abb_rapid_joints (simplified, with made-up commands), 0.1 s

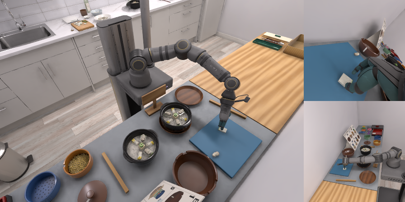R joints -58 74 -65 66 26 60 91, 600 135 51, 17 5 -98, 28 -96 0, 17, tips 12 19 104, 13 60 105, 6 37 62. Torso joints 568. Base. Camera 748 -409 727, -56 40 -72, 62 79 -5
MoveAbsJ [-57.7,74.0,-65.2,65.8,26.3,59.8,91.1], v10, fine, tool0;
g_MoveTo 16.8;
Set_thumb [12.1,19.1,104.3];
Set_index [12.7,60.2,105.4];
Set_middle [5.7,36.8,61.8];
Set_torso [568.0];
Set_base [0.0,0.0,0.0];

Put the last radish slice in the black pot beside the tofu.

MoveAbsJ [-57.5,74.7,-64.8,65.5,26.5,59.3,91.5], v30, fine, tool0;
g_MoveTo 21.8;
Set_thumb [13.1,13.1,104.3];
Set_index [12.7,65.2,105.4];
Set_middle [5.7,36.4,61.8];
Set_base [0.1,0.1,0.0];
